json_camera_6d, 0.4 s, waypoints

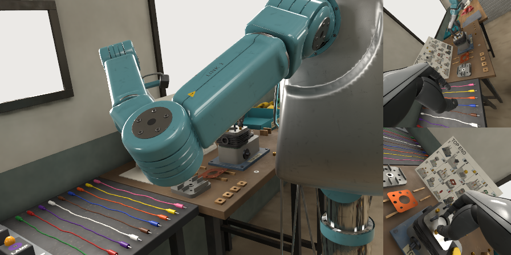R 165 -15 1269, 10 96 26, -92 -1 40, 12, tips 15 28 124, 15 67 126, 7 43 74. L -103 21 814, 10 96 27, -5 27 -96, 15, tips 15 -26 124, 16 -67 126, 7 -43 74. Base. Camera 498, -10 -96 -26
{"right": {"position": [0.165, -0.015, 1.269], "rotation": [-0.384, 0.280, -0.880, -0.917, -0.008, 0.398], "gripper": 0.012, "thumb": [0.015, 0.028, 0.124], "index": [0.015, 0.067, 0.126], "middle": [0.007, 0.043, 0.074]}, "left": {"position": [-0.103, 0.021, 0.814], "rotation": [0.993, -0.084, -0.078, -0.052, 0.272, -0.961], "gripper": 0.015, "thumb": [0.015, -0.026, 0.124], "index": [0.016, -0.067, 0.126], "middle": [0.007, -0.043, 0.074]}, "base": [0.000, 0.000, 0.000]}

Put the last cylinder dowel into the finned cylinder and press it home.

{"right": {"position": [0.172, 0.000, 1.274], "rotation": [-0.385, 0.282, -0.879, -0.917, -0.008, 0.399], "gripper": 0.014, "thumb": [0.015, 0.026, 0.125], "index": [0.015, 0.067, 0.125], "middle": [0.007, 0.043, 0.074]}, "left": {"position": [-0.104, 0.022, 0.816], "rotation": [0.993, -0.085, -0.078, -0.053, 0.270, -0.961], "gripper": 0.015, "thumb": [0.015, -0.025, 0.124], "index": [0.015, -0.067, 0.126], "middle": [0.007, -0.043, 0.073]}, "base": [0.000, 0.000, 0.000]}
